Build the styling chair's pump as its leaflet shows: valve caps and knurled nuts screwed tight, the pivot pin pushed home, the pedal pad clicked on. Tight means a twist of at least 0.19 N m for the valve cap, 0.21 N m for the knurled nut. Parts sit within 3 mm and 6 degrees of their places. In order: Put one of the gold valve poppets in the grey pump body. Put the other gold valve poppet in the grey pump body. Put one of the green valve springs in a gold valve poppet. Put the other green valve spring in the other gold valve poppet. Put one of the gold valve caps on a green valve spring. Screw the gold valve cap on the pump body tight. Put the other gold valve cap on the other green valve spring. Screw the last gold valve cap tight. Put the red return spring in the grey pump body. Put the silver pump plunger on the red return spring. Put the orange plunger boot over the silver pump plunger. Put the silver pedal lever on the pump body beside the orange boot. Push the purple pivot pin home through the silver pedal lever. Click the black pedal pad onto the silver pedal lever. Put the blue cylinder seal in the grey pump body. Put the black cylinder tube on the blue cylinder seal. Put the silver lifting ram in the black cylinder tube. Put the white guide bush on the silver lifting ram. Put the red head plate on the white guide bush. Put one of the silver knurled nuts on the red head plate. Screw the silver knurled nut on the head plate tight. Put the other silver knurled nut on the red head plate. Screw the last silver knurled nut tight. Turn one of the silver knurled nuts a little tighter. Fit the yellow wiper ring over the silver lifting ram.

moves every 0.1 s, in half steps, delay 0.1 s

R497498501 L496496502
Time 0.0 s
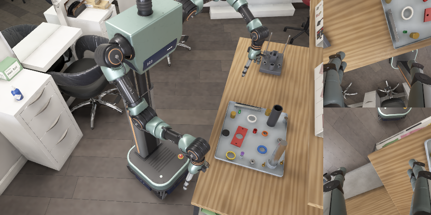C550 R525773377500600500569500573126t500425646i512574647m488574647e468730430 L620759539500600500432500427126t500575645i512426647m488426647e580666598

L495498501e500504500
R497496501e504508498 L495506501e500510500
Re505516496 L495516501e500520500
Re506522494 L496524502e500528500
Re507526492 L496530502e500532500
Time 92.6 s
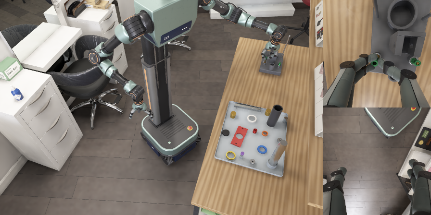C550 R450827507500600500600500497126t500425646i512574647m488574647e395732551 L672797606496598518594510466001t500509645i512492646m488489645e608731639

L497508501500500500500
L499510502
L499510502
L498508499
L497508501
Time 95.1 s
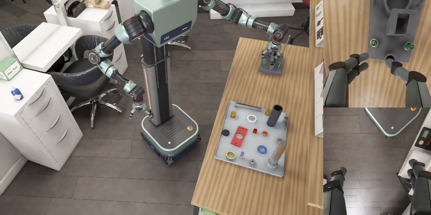C550 R450827507500600500600500497126t500425646i512574647m488574647e395732551 L671792597497599513594507466035t500527646i512474647m488474647e609731637

Li500499500 B501499499
B506493490
B515483474
L497496494500500500500 B524471457
B531461443
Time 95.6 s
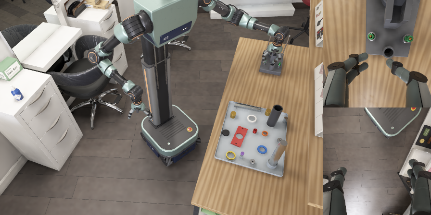C550 R447826506500600499600500493126t500425646i512574647m488574647e393732550 L671793589497599512593507463037t500528645i512473647m488474647e610731629

B534457439
B534458439
B528465448
B521474459
B511487479
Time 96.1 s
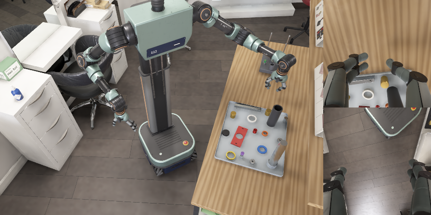C550 R421828489500600501596500472126t500425646i512574647m488574647e379732546 L658792521500599513583508444037t500528645i512473647m488474647e608731577

hold
hold
hold
hold
hold
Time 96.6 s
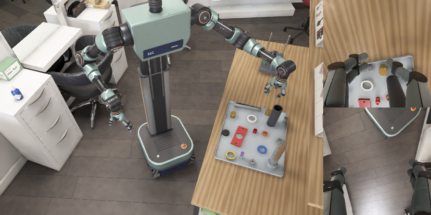C550 R418827489500600500595500469126t500425646i512574647m488574647e376732546 L655792514500599512581507441037t500528645i512473647m488474647e606730569

hold
hold
hold
L499500502
L495510485496500500500
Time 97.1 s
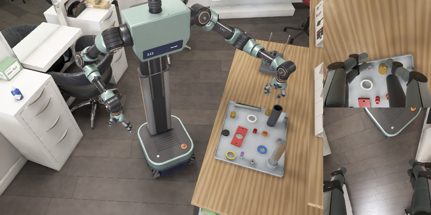C550 R417827488500600500595500469126t500425646i512574647m488574647e376732546 L655792513500599513581507441037t500528645i512473647m488474647e606731568

L487522467491500500500
L480536450488500500500
L478544441486498501500
L481540445487498499500
L487528463489500499500
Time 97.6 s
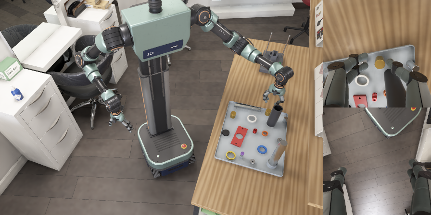C550 R417827488500600500595500469126t500425646i512574647m488574647e376732546 L652800503499600505581503441037t500528645i512473647m488474647e602736562

L492514482
hold
hold
hold
hold
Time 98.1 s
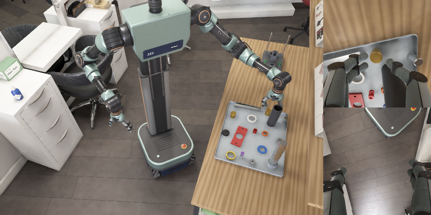C550 R417827488500600500595500469126t500425646i512574647m488574647e376732546 L650804497500600500581500441037t500528645i512473647m488474647e600738559

L499514502
L498530499
L497534498
L497526501t500496500i500504500m500504500
L499514502t500489500i500511500m500511500
